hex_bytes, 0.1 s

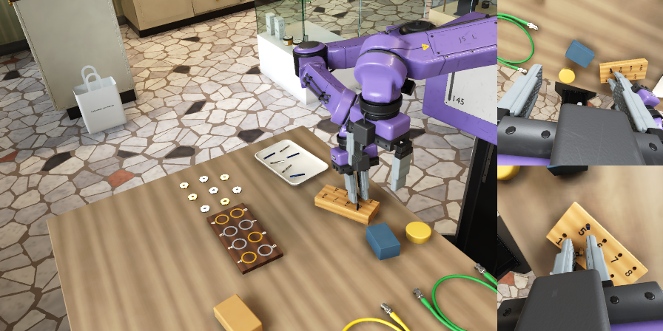R 180 733 856, 7 96 -25, -96 0 -26, 18. L 178 542 702, 0 100 0, -57 0 82, 94. Camera 778, -6 59 81, 99 10 0

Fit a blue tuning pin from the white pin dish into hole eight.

8158007B4800800800CFC800800800800800800000
